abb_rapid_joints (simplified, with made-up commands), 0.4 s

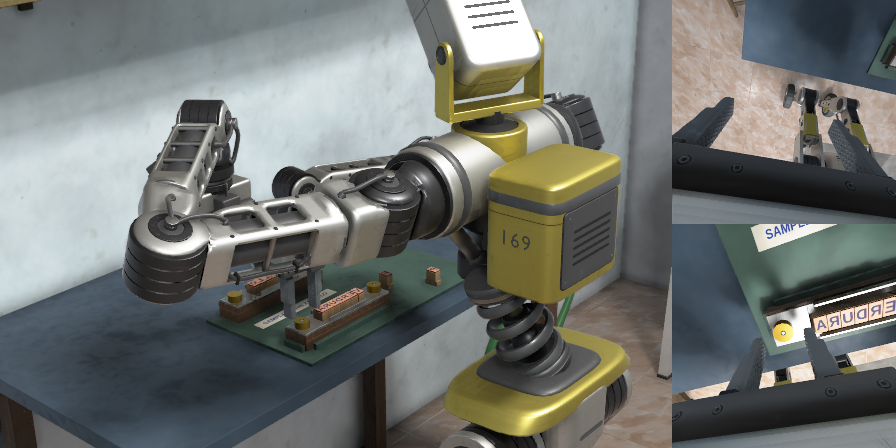R joints 65 9 -80 92 -115 97 82, 393 26 81, 0 -1 -100, -5 -100 1, 45. L joints 109 81 -87 134 -73 103 -125, 287 295 272, 0 0 -100, 0 -100 0, 110. Torso joints 415. Base. Camera -811 1214 895, 64 -68 -37, -74 -68 -3
T_ROB_R: MoveAbsJ [64.9,9.4,-79.6,92.0,-114.7,96.7,81.9], v10, fine, tool0;
T_ROB_R: g_MoveTo 45.1;
T_ROB_L: MoveAbsJ [108.5,81.3,-87.1,134.3,-72.9,103.0,-124.9], v10, fine, tool0;
T_ROB_L: g_MoveTo 110.0;
Set_torso [414.9];
Set_base [0.0,0.0,0.0];

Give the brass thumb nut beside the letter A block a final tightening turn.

T_ROB_R: MoveAbsJ [76.2,14.6,-79.3,99.0,-102.2,99.4,85.1], v200, fine, tool0;
T_ROB_L: MoveAbsJ [108.5,81.3,-87.2,134.3,-73.0,102.9,-124.9], v10, fine, tool0;
